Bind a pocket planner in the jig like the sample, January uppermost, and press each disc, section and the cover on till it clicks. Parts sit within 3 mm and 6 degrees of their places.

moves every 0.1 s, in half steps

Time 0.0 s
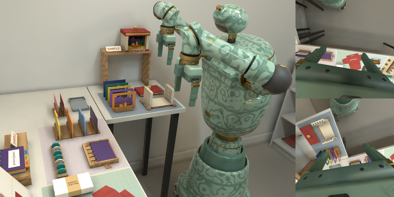C526 R529608573500600501531501405110e525563645 L541608472500600501532501405110e606577452

L502498500
R502494500 L502494500
R504482502e506486500 L502482502e508476507
R504468502e510472503 L504468502e511456511
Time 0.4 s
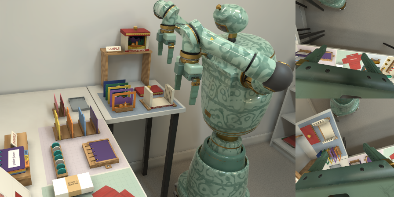C526 R529606573500600501531501405110e525561645 L541606472500600501532501405110e606575452

R504456502500500502500e512462501 L506454502500500502500e511446513
R504452502e514458501 L504450502e509444513
R502456500e514458501 L502456500e505450510
R500458500e512458501 L500460500e505452510
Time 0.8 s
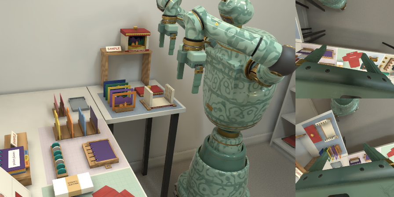C526 R530596574500600501531501405110e528552645 L542596472499600501532501405110e608563455

R500460500e512458501 L500460500e505452510
R502460500e512460501 L502458500e503454510
R502460500e512462501 L500460500e503456510
R500466500e510464501 L500466502e501460508
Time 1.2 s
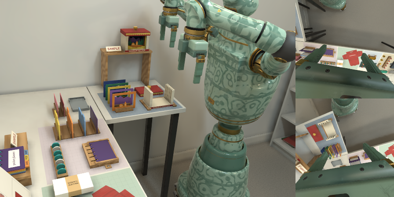C526 R530587574500600501531501405110e531543645 L541588472500600501532501405110e609552458

R498464500e510464501 L500464500e501460508
R500464500e508464501 L500464500e501460508
R500464502e508462501 L500464502e501458508
R500464502e508462501 L500464500e501458508
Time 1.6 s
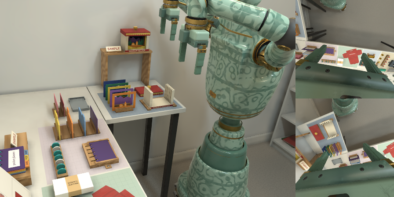C526 R529579574500600501531501405110e533535645 L541579472500600501532501405110e610543459

R500470500e506466500 L500470500e500462506
R498482500e502474500 L498482500e500472504
R498494500
L500500500500500498500
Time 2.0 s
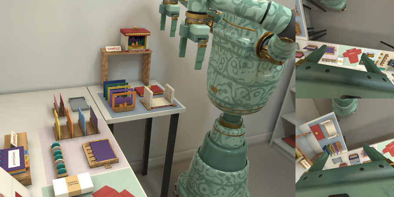C526 R529576573500600501531501405110e534530645 L541576472500600501532501405110e610537460

R500498500500500498500
hold
hold
B501502500
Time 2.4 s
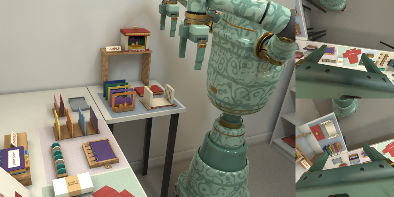C526 R529576573501600501531501405110e534530645 L541576472501600501532501405110e610537460

B505510500
B510523500
B515534499
B519541499
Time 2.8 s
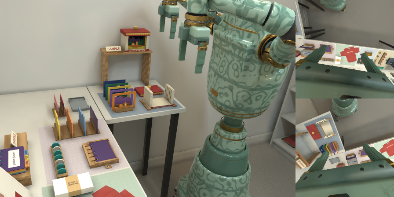C526 R528576561501600501531500405110e533530635 L539576460500600501532500405110e608537450

B520543499
B519540499
B515532500
B509521500
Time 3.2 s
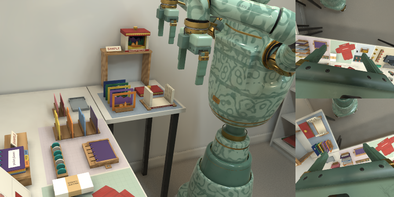C526 R525576543501600501531501405110e531530616 L537576441501600501532501405110e606537432

B504509500
B502501500
B503499500
B506500500
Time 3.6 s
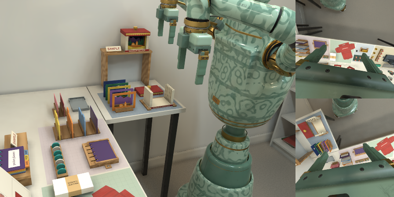C526 R525575543500600501531500405110e530530614 L536575442500600501532500405110e605537429

B509500500
B511501501
B514501501
B516501500
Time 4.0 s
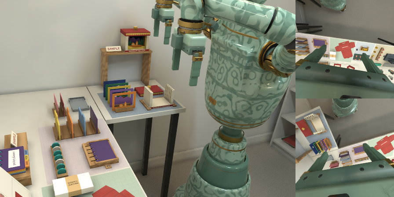C526 R520575540500600501531501405110e525530612 L531576439500600501532501405110e601537427

B517501500
B519501501
B521501501
B523501501
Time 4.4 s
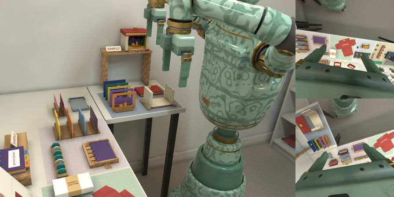C526 R512576537501600501531501405110e517530609 L523576435500600501532501405110e593537424

B524501501
B525501501
B526501500
B527501500
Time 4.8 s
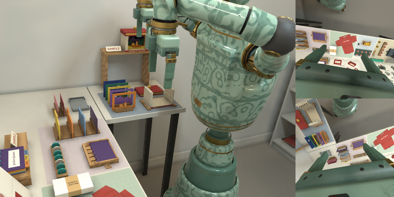C526 R501576533501600501531501405110e507530604 L513576431500600501532501405110e583537420

B527502501
B527502501
B527501501
B526501501
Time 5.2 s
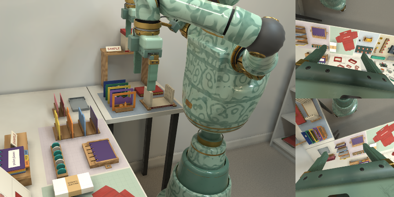C526 R490576528501600501532501405110e495530600 L502576426500600501532501405110e572537416

B526501501
B525501501
B524502501
B522502501
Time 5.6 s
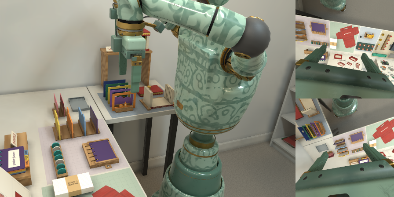C526 R480576524501600501532501405110e485530595 L493576423501600501533501405110e562537412

B522501500
B520501500
R500500502 B518501501
B515500501
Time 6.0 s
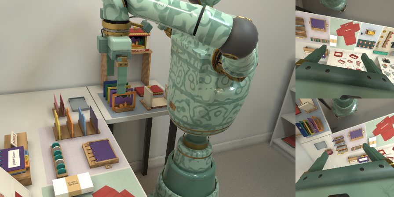C526 R471576520501600501532501405110e476530592 L484576419501600501533501406110e554537408

B513500500
B511501500
B509501500
B507500500
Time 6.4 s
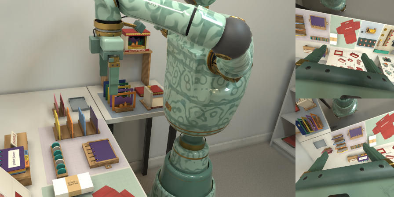C526 R468576519501600501532501405110e472530590 L480576417501600501533501406110e549537406

B504500501
hold
hold
hold
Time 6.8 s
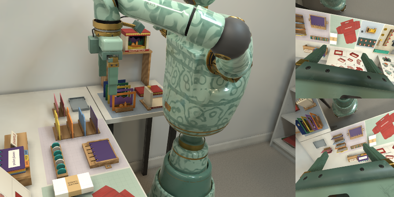C526 R467576518501600501532501405110e471530589 L480576417500600501533501406110e549537406

hold
hold
hold
R504500498498500498500
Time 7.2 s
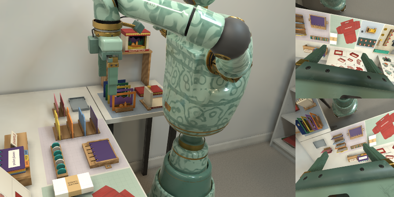C526 R467576518501600501532500405110e471530589 L480576417501600501533501406110e549537406

R508502495496502496500
R513506493497504492500e498502500
R517508489495506488500e498502500
R523506484491508483500e496506500
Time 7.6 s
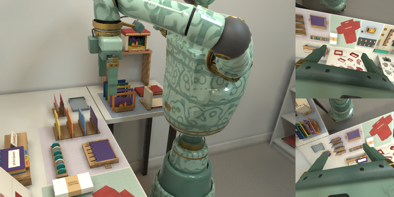C526 R469577516507600498529496405110e470531589 L480576417501600501533501406110e549537406

R527508480489512479500e494510502
R532508476490514475500e494512500
R536506470488516471500e492514499
R540504467486520467500e492514501
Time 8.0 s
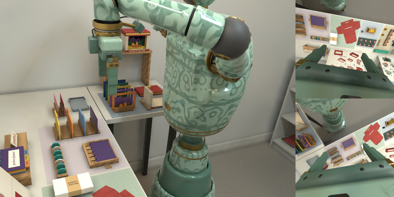C526 R477579510527595486515482403110e469533589 L480576417500600501533501406110e549537406

R545498463485524463500e490518503
R547492459485528457500e490520503
R545484455487532453500e490520501
R542476451490536447500e488524501
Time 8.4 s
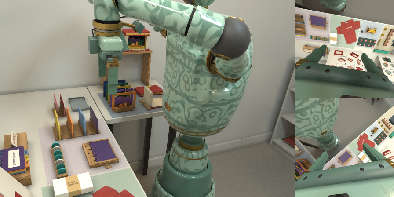C526 R487577500551580469485473405110e467537589 L480576417501600501533501406110e549537406

R538468445490542441500e488524503
R528460442492546435500e488526505
R516452441497550430500e488528505
R498448440501552424500e488530503
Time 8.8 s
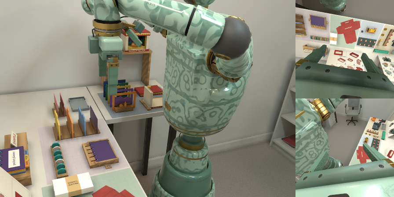C526 R492567487568548445442489419110e464542589 L480576417500600501533501406110e549537406

R480448438506556418500e488532503
R460450439510558414500e489530507
R440458444512558409500e489532507
R421472448517558403500e489536509
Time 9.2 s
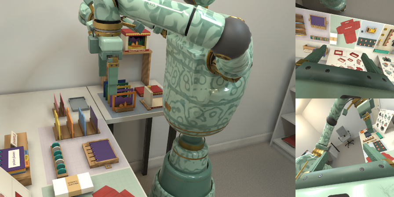C526 R481558474557511419424543452110e462548590 L480576417500600501533501406110e549537406

R403492453523560399500e490536505
R390514462525558396500e491538507
R384540474528558392500e490536505
R383566486532558388500
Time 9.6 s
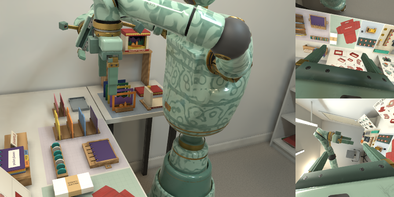C526 R457563466519499402471596493110e460555591 L480576417500600501533501406110e549537406

R392592496534556388500
R407614510534554390500
R420638526538554390500
R439648542543554401500e497534510
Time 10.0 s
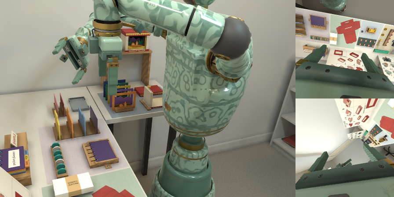C526 R438590470487525404554583514110e459563592 L480576417500600501533501406110e549537406

R458640553546548421500e497540510
R474622560546538445500e499536512
R481602567546528467500e499532508
R489586571548520479500e501530512
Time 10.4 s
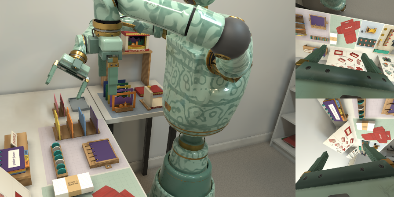C526 R432616483480562424585550518110e458571595 L480576417500600501533501406110e549537406

R495572574547514483500e501530508
R501564576545512485500e501528508
R505556575541508487500e502524506
R507550575541504487500e503524508
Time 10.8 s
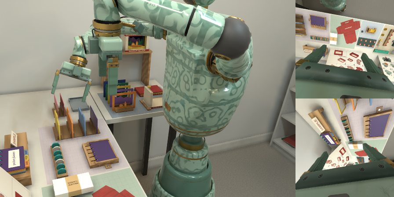C526 R433630500484585450591532525110e459578597 L480576417500600501533501406110e549537406

R509542577539502489500e503522508
R511534573535500490500e503520508
R511526567533498490500e504520506
R510522563531498490500e504518506
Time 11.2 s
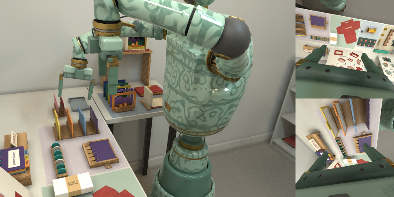C526 R435636514491595471593519531110e460583599 L480576417500600501533501406110e549537406

R510518559527496492500e504516506
R508512555525496494500e504514506
R507508549520494495500e504514506
R505508540518494495500e504512506
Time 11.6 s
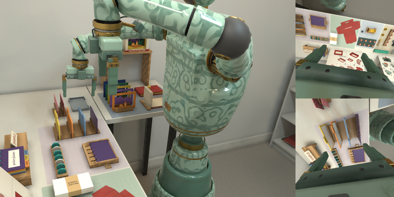C526 R437640527497599490593507537110e461586601 L480576417500600501533501406110e549537406

R504506534516496495500e502508502
R504504528512496497500e502506502
R502502522510496499500e502506502
R501500516508498499500e502504502
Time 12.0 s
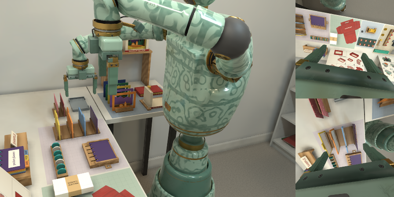C526 R437641533500600499592501540110e461588602 L480576417500600501533501406110e549537406

R501500510
hold
hold
hold
L500502500498502500500
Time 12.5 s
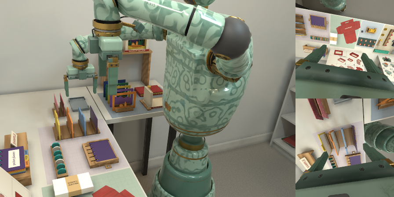C526 R437641533500600500592500540110e461588602 L480576417500600501533500406110e549537406

L496510500496508500500
L488524499490520497500
L480540499484532495500
L472554500480544493500
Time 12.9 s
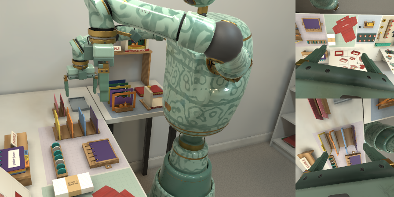C526 R437641533500600500592500540110e461588602 L476583417503600491515491401110e545540406

L466566504477558488500e455530509
L459580509473572486500e449536512
L455590515471582484500e445546514
L452596525471590482500
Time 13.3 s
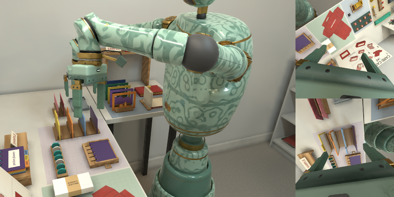C526 R437641533500600500592500540110e461588602 L467601419503595469457473414110e534548409

L449604539471598480500
L448608553473604478500
L449608569473608478500
L456604583475608480500
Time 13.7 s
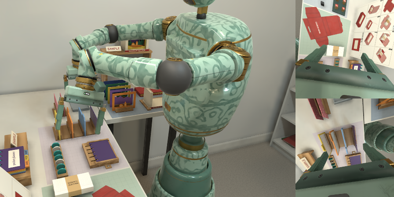C526 R437641533500600500592500540110e461588602 L455625432487588454406474478110e521565414

L463598598475606480500e466598534
L470588608477602484500e473602536
L478578615479596488500e483600537
L486566613480586495500e493592536
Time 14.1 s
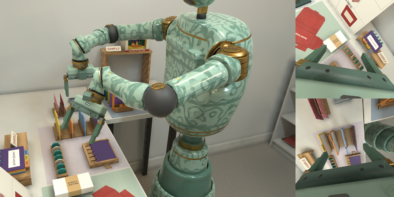C526 R437641533500600500592500540110e461588602 L449644456463583458416489553110e515587422

L492552608482578499500e499584536
L499536596484566501500e504574534
L504526584486554501500e506562530
L505518571488544503500e508550525
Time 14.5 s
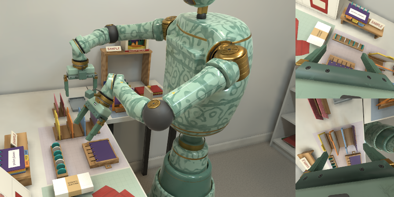C526 R437641533500600500592500540110e461588602 L449652474447579469446497584110e516603430

L502510550492530503500e509536519
L504506530496518504500e507524511
L503502514498508502500e504512504
hold
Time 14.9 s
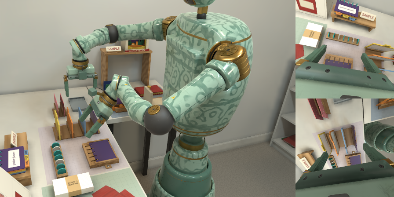C526 R437641533500600500592500540110e461588602 L450653482441577474460500592110e517609433

hold
hold
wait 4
L486506503500502500460
L465516508500502500460
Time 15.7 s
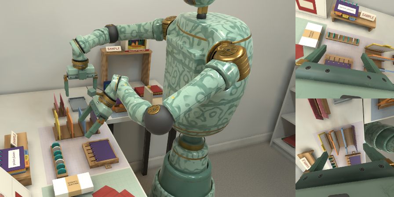C526 R437641533500600500592500540110e461588602 L448654482441577475461500592108e516609434

L443528514500500500460
L425536519500500500460
L416540520500500500460
L416542520500500502477
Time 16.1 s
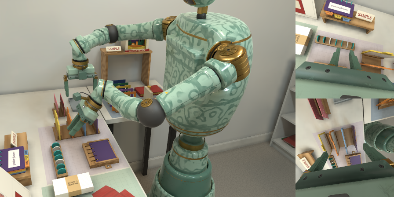C526 R437641533500600500592500540110e461588602 L433662485442577474460501592028e511608445

L423544519
L435544515
L457540511
L481530507
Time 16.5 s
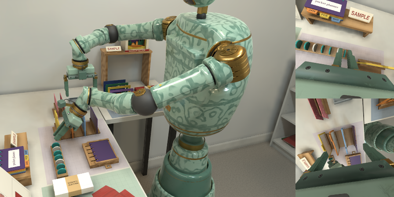C526 R437641533500600500592500540110e461588602 L418672488441577474460501592016e506609462

L496516504
hold
hold
hold
hold
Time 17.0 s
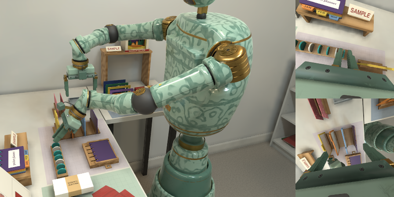C526 R437641533500600500592500540110e461588602 L418674489441576474460500592016e506609464

L500504500
L500512500
L500520500
L500524500
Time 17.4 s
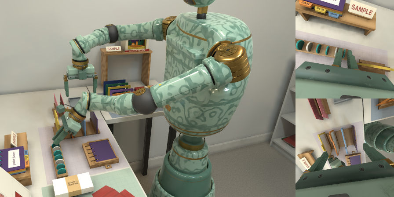C526 R437641533500600500592500540110e461588602 L418678488441576474460500592016e507610465

L500520500
L502514500
hold
hold
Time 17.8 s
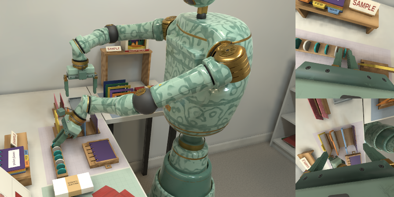C526 R437641533500600500592500540110e461588602 L418680488441576474460500592016e507611468

L500500500500500500484
hold
hold
hold
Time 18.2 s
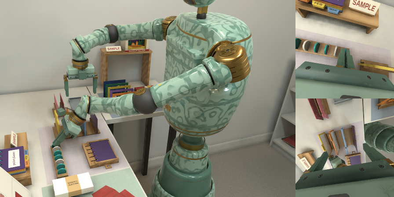C526 R437641533500600500592500540110e461588602 L418680489441576474460500592003e507611468

L500496500
L500486500
L504474500
L522466504
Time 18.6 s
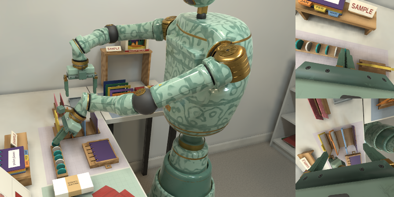C526 R437641533500600500592500540110e461588602 L418677489441576474460500592003e507610466

L544466505
L572478509e517510435
L593492513
L601498513
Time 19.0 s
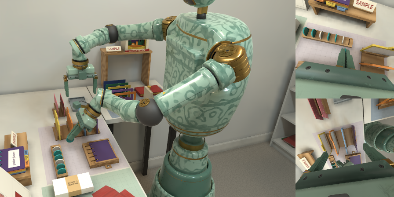C526 R437641533500600500592500540110e461588602 L435673491441576475461500592003e511613452

L597502515
L579512514
L553518510
L530518508
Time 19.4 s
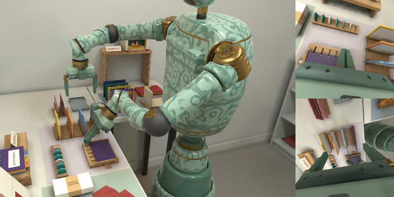C526 R437641533500600500592500540110e461588602 L450675494441577474461500592003e517619446

L510514503
hold
L500502500
hold
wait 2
